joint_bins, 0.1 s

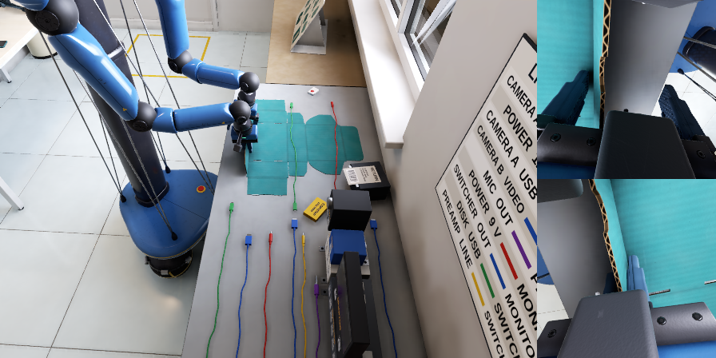R joints -39 14 79 11 -86 -78, 418 108 758, -3 22 -97, 89 44 8, 7. L joints -1 -10 108 5 -107 -63, 333 193 764, -17 -8 -98, -89 -42 19, 92. Torso joints 676. Base. Camera 955 -733 1720, -31 58 -75, 88 48 1

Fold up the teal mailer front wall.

128 128 128 128 128 128 0 135 126 135 124 128 121 249 128 128 128 128
